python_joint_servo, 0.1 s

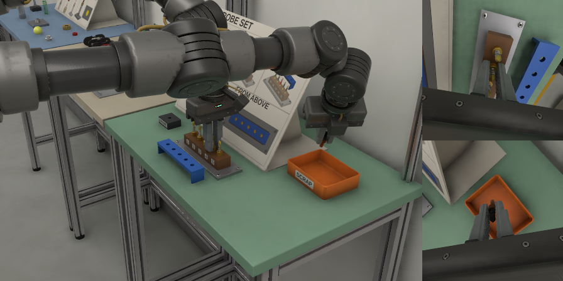R joints 91 -1 -132 18 -38 58 -112, 768 -114 108, 15 48 -87, 96 -28 1, 11. L joints 101 -2 -121 75 -62 18 92, 571 36 49, 0 0 -100, -97 -24 0, 11. Torso joints 766. Base. Camera 245 -934 620, 28 83 -48, 95 -32 -1
right.servo_j([1.592, -0.015, -2.299, 0.315, -0.670, 1.009, -1.946])
right.gripper.move(0.011)
left.servo_j([1.757, -0.041, -2.117, 1.303, -1.079, 0.318, 1.613])
left.gripper.move(0.011)
torso.move(0.766)
base.move(0.000, 0.000, 0.000)

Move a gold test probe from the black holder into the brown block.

right.servo_j([1.592, -0.015, -2.300, 0.315, -0.669, 1.010, -1.945])
right.gripper.move(0.000)
left.servo_j([1.755, -0.042, -2.118, 1.302, -1.078, 0.317, 1.613])
left.gripper.move(0.026)
